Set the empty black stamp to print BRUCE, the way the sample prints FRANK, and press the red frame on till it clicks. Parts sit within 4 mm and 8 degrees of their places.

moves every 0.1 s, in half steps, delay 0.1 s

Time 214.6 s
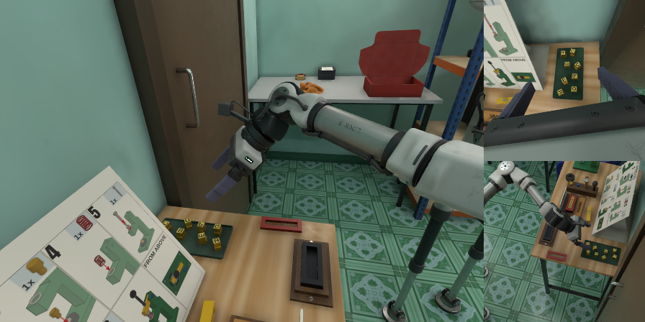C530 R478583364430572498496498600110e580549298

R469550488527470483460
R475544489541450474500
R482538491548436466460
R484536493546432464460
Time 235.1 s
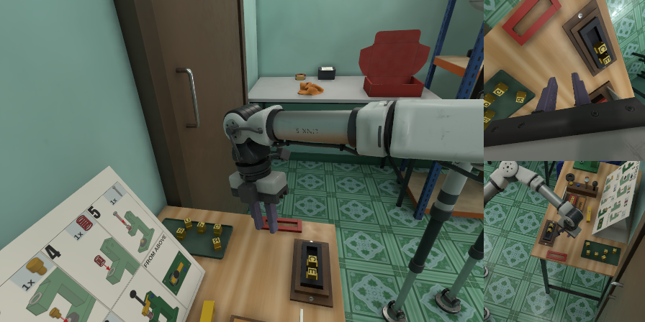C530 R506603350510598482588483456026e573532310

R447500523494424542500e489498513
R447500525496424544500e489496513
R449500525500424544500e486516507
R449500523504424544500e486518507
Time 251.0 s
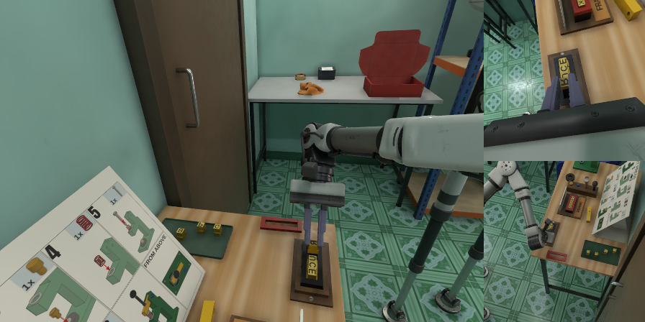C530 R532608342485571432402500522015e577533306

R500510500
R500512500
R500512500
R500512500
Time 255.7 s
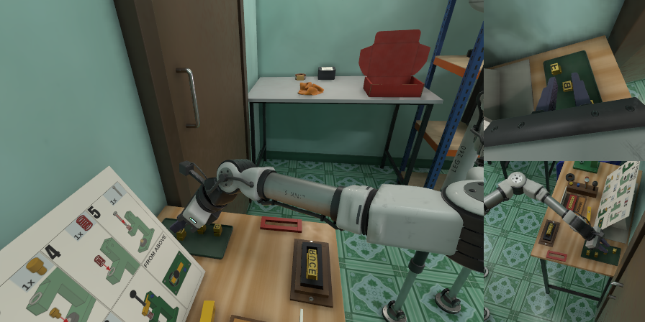C530 R454612364431570518526500597026e570560306

R502510500e500498500
R502518502
R502524502
R500524500
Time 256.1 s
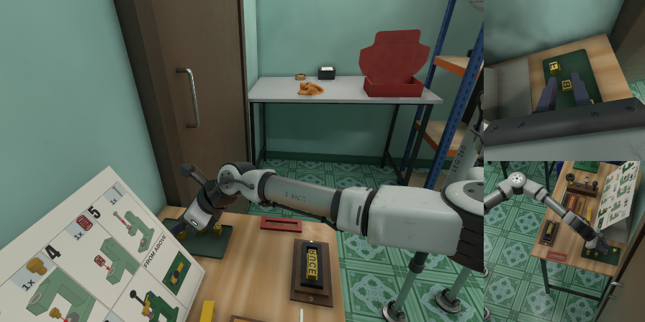C530 R454614365431570519526500597026e570560306

R500518500
R500510500
R500504500
hold
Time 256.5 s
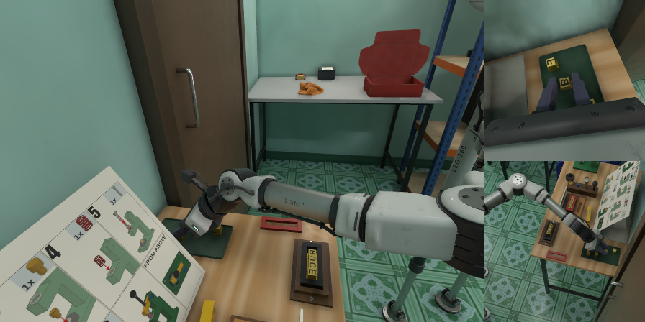C530 R454618365431570518526500597026e570562306

R500500500500500500474
hold
hold
hold
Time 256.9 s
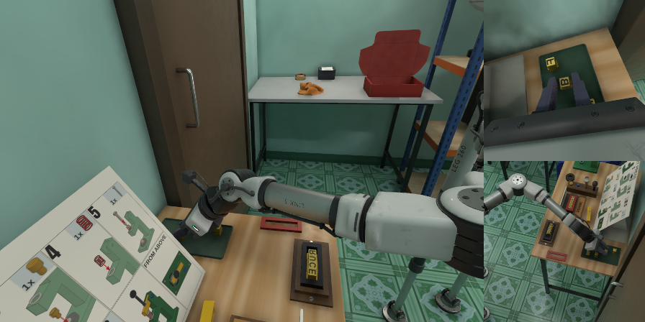C530 R454618365431570518526500597019e570562306

hold
hold
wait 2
R500476500
R504450498
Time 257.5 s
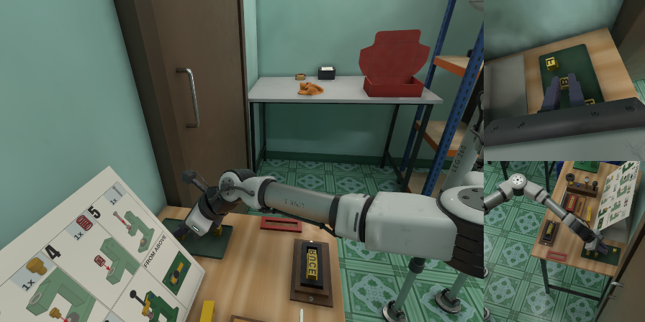C530 R454615365431570519526500597015e570561306

R524426495500490494500
R549424488503478486500
R581442480505456476500
R608470471506436470500e524426491
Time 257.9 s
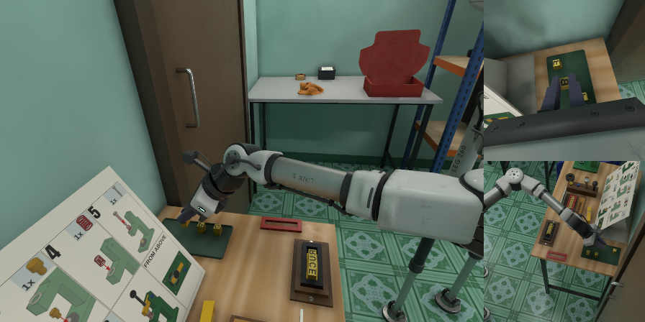C530 R463603362435575510511496599015e574551303

R622494468502422470500e518432499
R626502466499416474500
R626504464495414482500
R626504464491414490500
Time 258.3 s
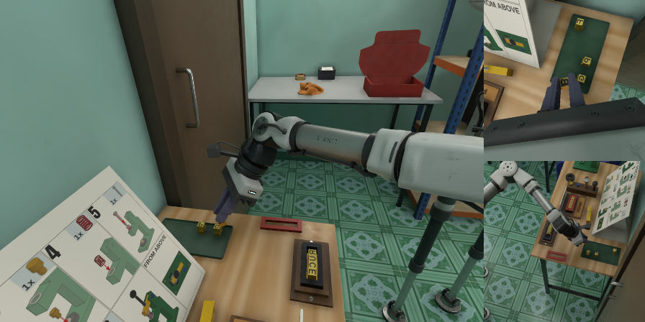C530 R490601355453585474450499587015e577539303

R626502464486414497500
R626500466482414503500
R628498466477416511500
R626500466475420515500
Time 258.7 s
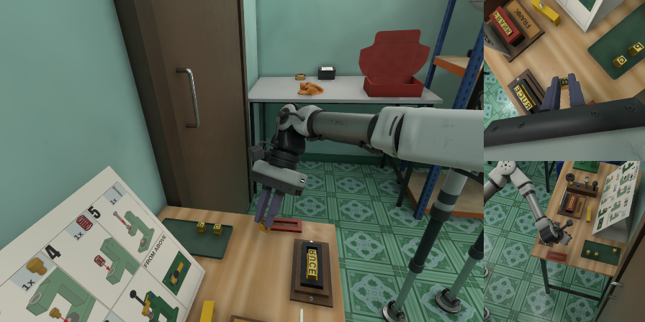C530 R515601349473578443411503546015e576532307

R616510472477438515500
R597522477483458511500
R563536485490480505500
R530540492496492502500
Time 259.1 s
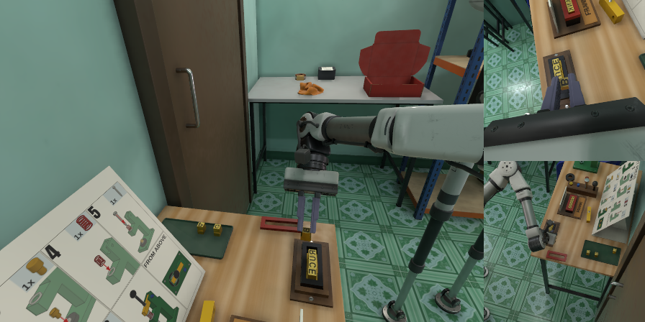C530 R531605345484570430403500523015e575533308

R510528499
hold
hold
hold
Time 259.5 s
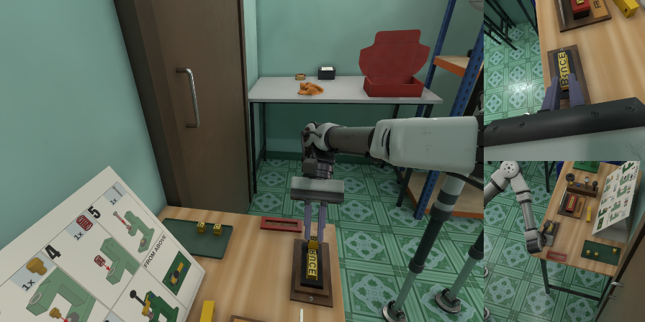C530 R533608345484570430402500522015e574534308

hold
R500502500
R498504500500498500500
R498508500
R500510500
R500512500
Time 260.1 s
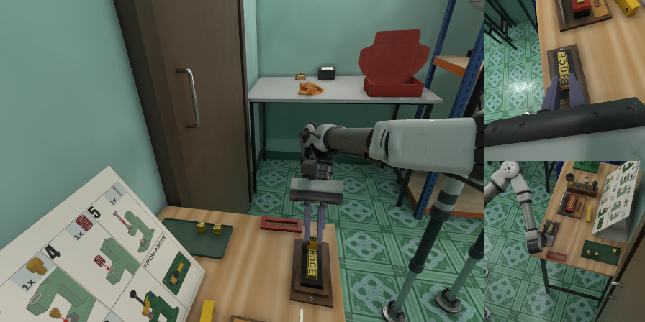C530 R532610345485570430402500521015e573535308

R500512500
R500512500
R500512500
R500512500
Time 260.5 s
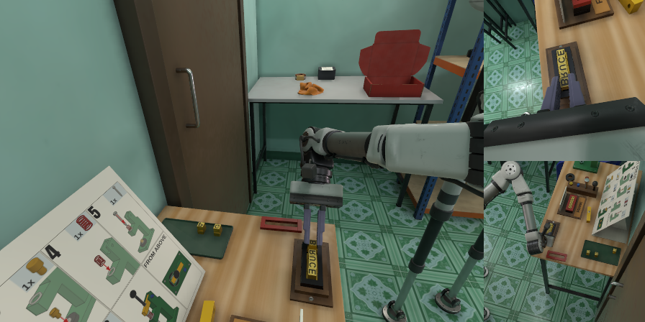C530 R532612345485570430402500521015e573537309

R500512500
R500510500
R500510500
R500508500
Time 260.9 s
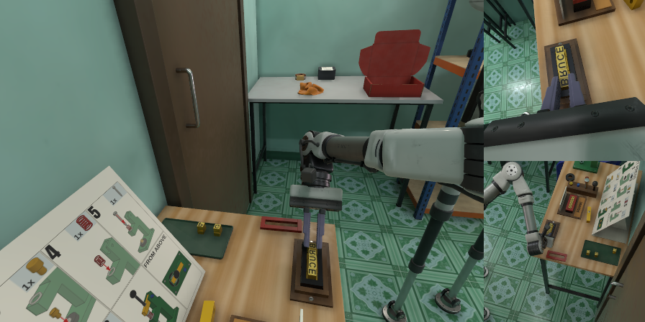C530 R532614345485570430402500521015e572538309

hold
hold
R500504500
R500502500502500500511
hold
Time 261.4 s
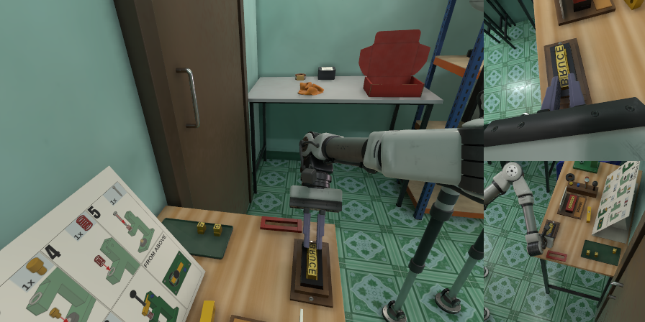C530 R532614345485569430402500521015e572538309

hold
hold
R500496500500502498532
R500474502500504498500
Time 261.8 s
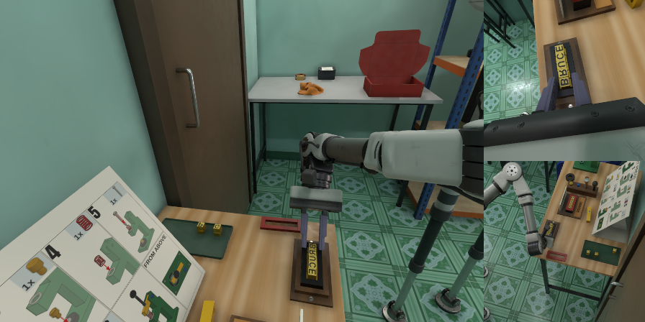C530 R532614345484570430402500522047e572538309

R498452506504510496500
R489442519513532489500
R480446537521558479500
R473462553525578477500
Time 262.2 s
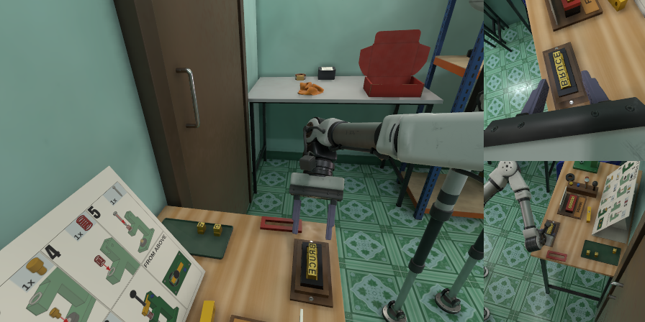C530 R530603350474578443412506548058e578531305

R469478561523584483500
R467494566518588491500
R464504568514590497500
R467514566510590506500
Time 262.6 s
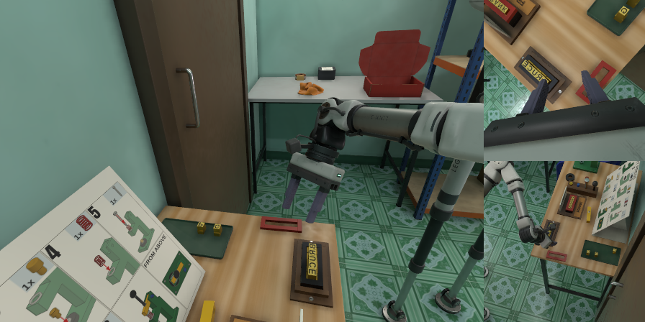C530 R523602363455586475456502590058e586533298

R469524561507590514500
R475542551503586520500
R480554539499578524500
R491558526499554520500e529552471
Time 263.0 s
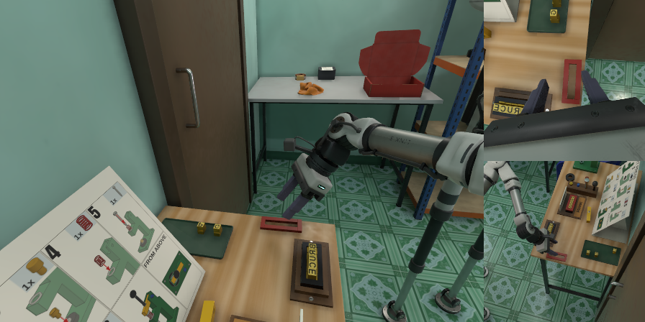C530 R518610372438578507510500599058e593543291

R497552512499528512500
R500534504
R500516500
hold
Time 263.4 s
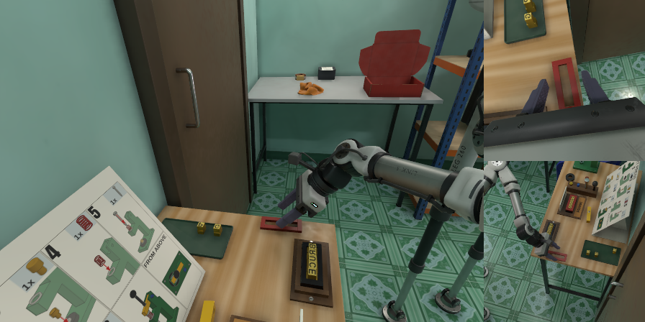C530 R518616373436576511517500599058e595549289

hold
hold
R498506500
R498510500
R496514500
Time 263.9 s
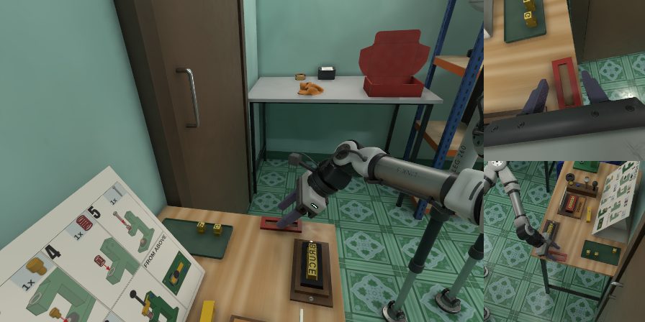C530 R518617373436576511517500599058e595550289

R496514500
R498516500
R500516498
R500514498
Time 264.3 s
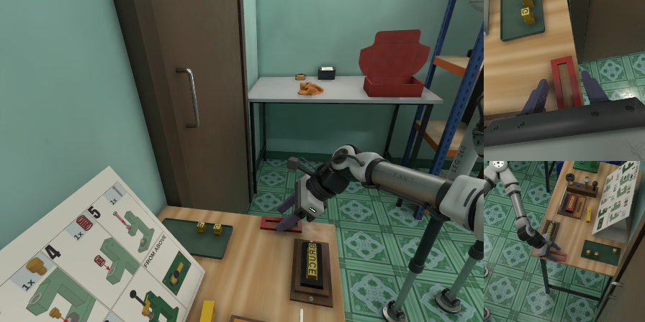C530 R517620373436576511517500599058e594552289

R500510500
hold
hold
hold
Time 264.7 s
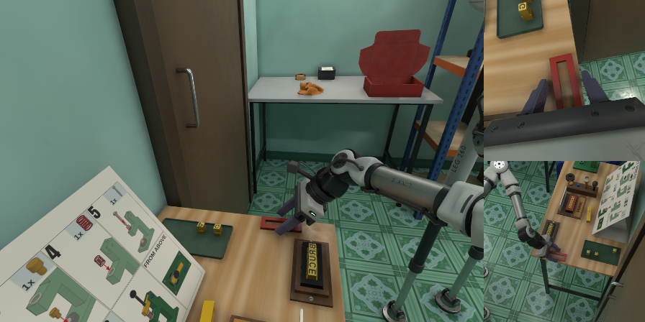C530 R517622373436576511517500599058e594554289

R500500500500500500475
hold
hold
hold
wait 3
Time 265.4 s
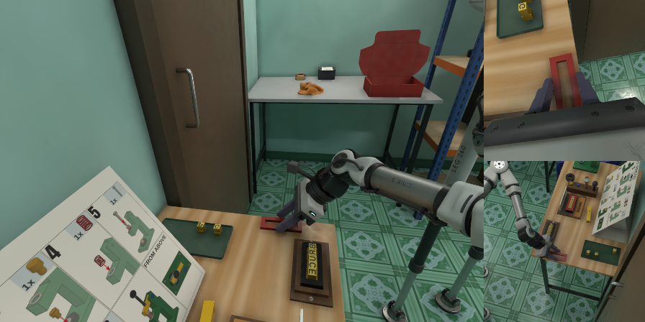C530 R517622373436576511517500599041e594554289

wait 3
R500478500
R500454498500498498500e506458502
R505428488502484492500e508438506
R509422478505468484500e503432512
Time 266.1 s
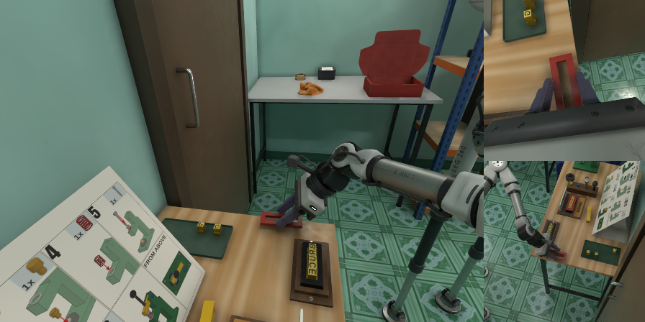C530 R518612372438578507510499599041e595547289

R514432463505446478500e493440520
R517450451505430476500e483450525
R521470441501420480500e479458525
R521482433499416484500e479462525
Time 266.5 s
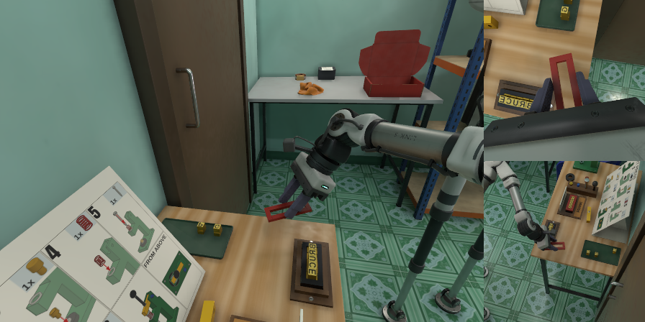C530 R521603363450586487470497595041e593536293

R524492427495416490500
R524498425490414495500
R526502425486416503500
R526506429482418507500
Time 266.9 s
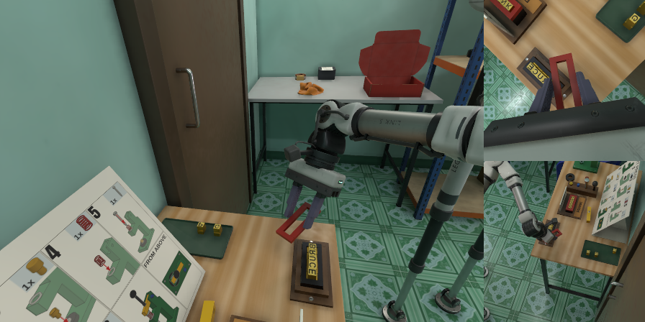C530 R526602349469586459423502563041e589531297

R524518431479424513500
R521532437479434515500
R514542457485456511500
R507542480
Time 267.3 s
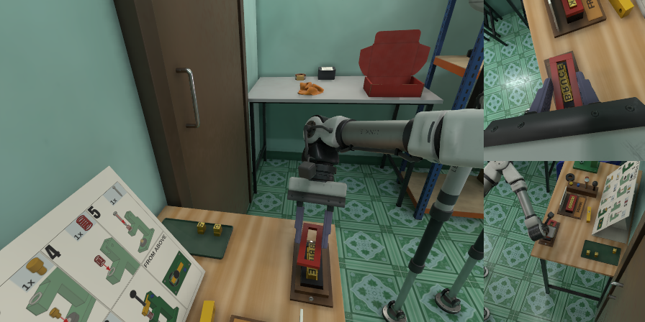C530 R530607337485577438403500524041e584531301

R502528494498494502500
hold
hold
hold
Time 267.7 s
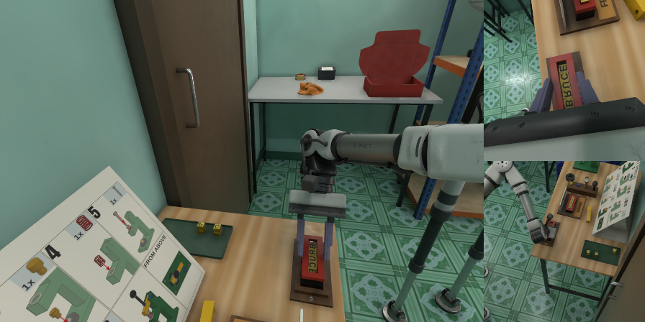C530 R531611336486577437402499521041e583533301

R500500502
R500504502
R500508500
R500510500
R500510500
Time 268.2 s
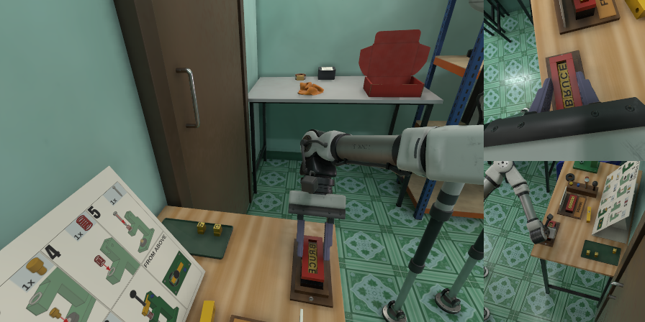C530 R530612337486577437402499521041e582534301

R500512500
R500512500
R500510500
R500510500500498500500
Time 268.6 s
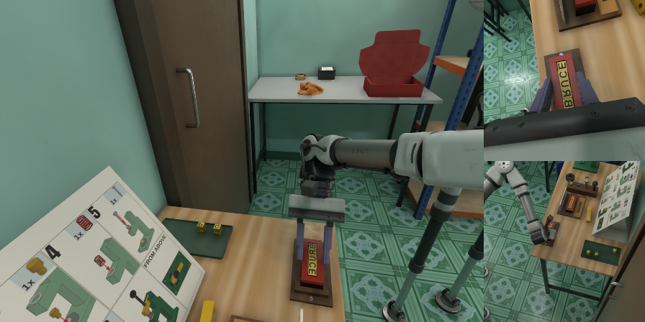C530 R530614337486577437402500521041e581536301

R500510500
R500512500
R500516500
R500520500
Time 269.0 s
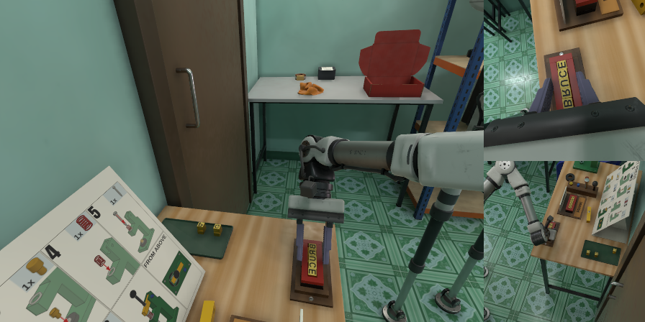C530 R530615337487576436402500520041e580536302

R500524500
R500526498
R500530498
R500532498
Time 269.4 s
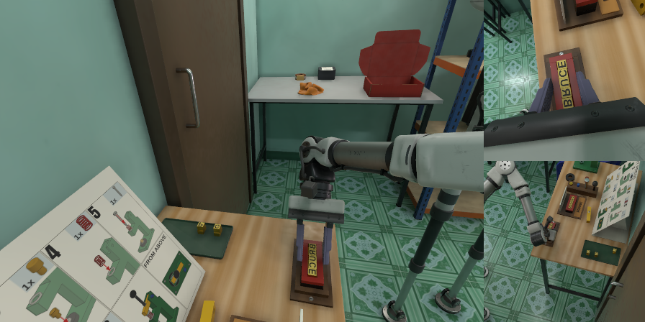C530 R531615337486575435402499520041e580536302

R498502500500500500500
R498502500502500498500
hold
hold
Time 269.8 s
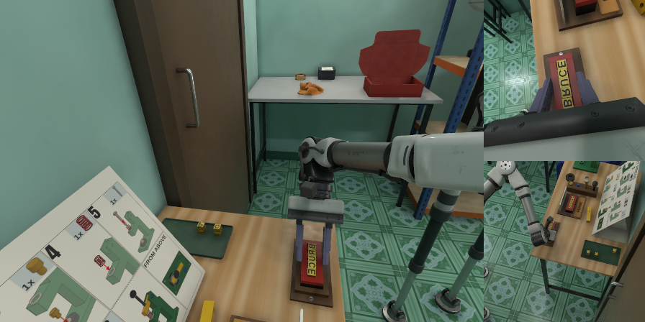C530 R530615337486575436402499520041e580536302

hold
hold
R502500500504500498500
R502496498
hold
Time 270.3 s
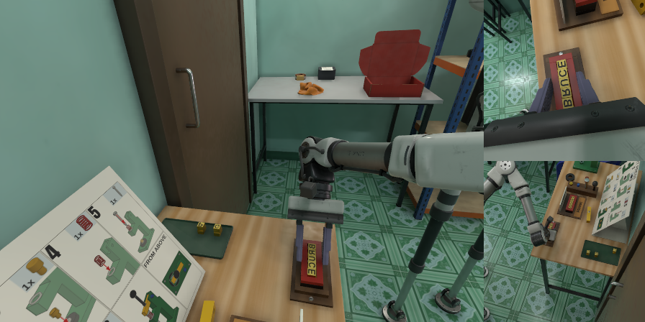C530 R530615337486576437402499521041e581536301

hold
hold
R500500500500500500500
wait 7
R500500500500500500519
hold
hold
hold
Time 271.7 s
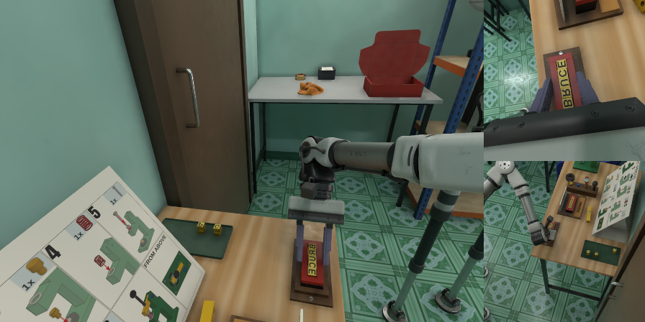C530 R530615337486577437402499521041e581536301

hold
hold
R500496500
R500478500
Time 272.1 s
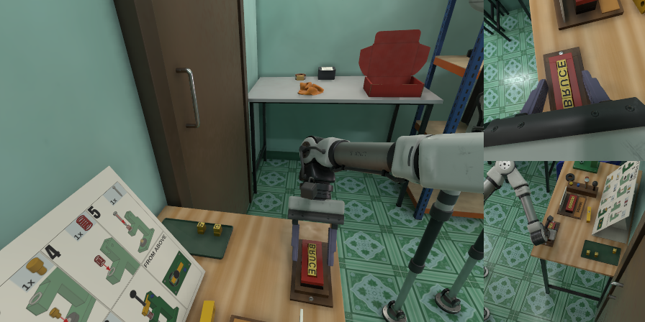C530 R530615337486577437402499521060e581536301

R502454500
R502430500498500500500
R502416502496500500500
R501406510494500500500
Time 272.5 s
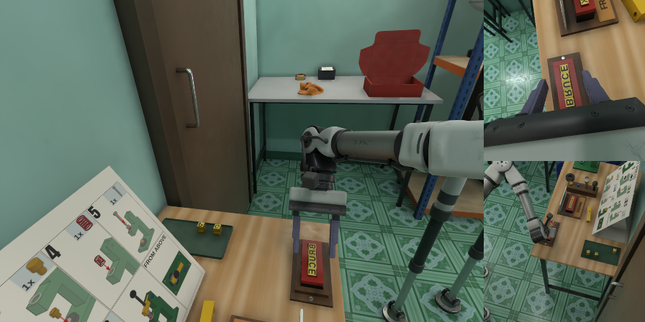C530 R531605337486576437402500521060e584529302

R503402516494500500500
R505408522494500500500
R507424526
R507444524496500500500
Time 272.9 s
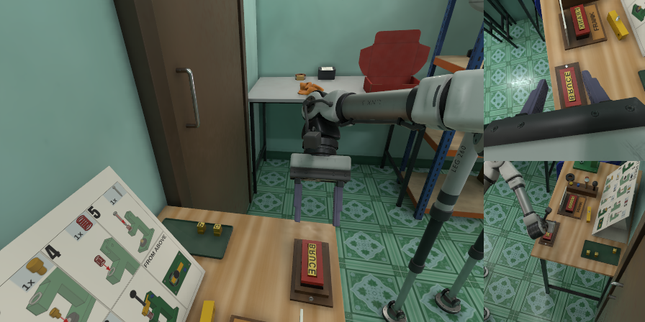C530 R532585341486574434402500521060e586519306

R505462520
R501480510
hold
R500500500
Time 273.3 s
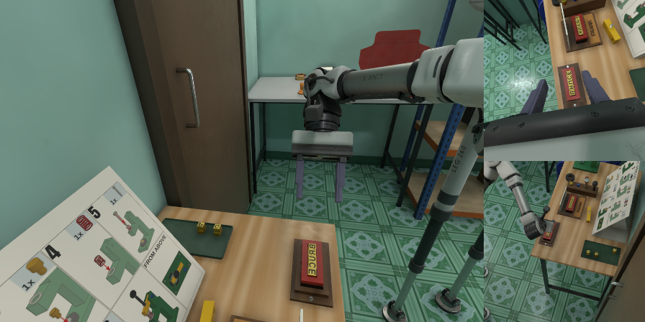C530 R532579344486573433402501521060e586517308

hold
hold
hold
hold
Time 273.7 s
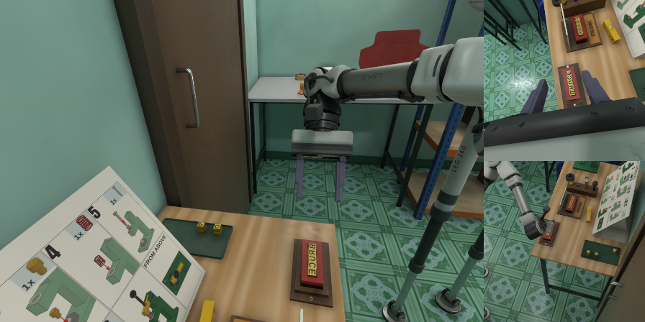C530 R532579344486573433402501521060e586517308

hold
hold
hold
hold
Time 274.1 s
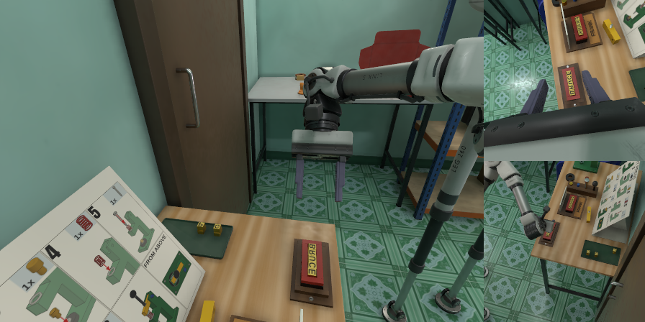C530 R532579344486573433402501521060e586517308

done
